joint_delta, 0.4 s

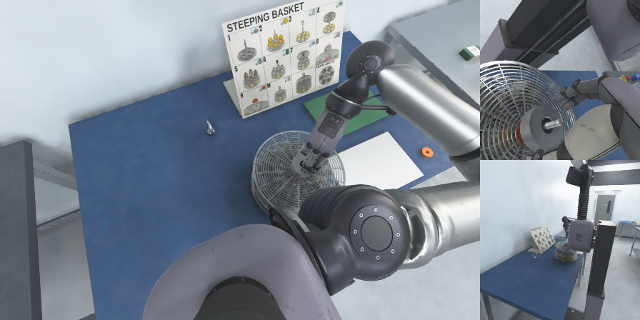R joints 104 111 84 136 -51 -101 -91, 209 -261 214, 0 0 -100, -54 84 0, 62, tips 13 2 104, 20 77 105, 5 77 105, -8 34 55. Torso joints 847. Base. Head -24 67. Camera 103 -26 645, 36 -16 -92, -41 -91 0

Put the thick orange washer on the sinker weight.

R458626494363431468382501t500500500i500500500m500500500r500500500 B500500500
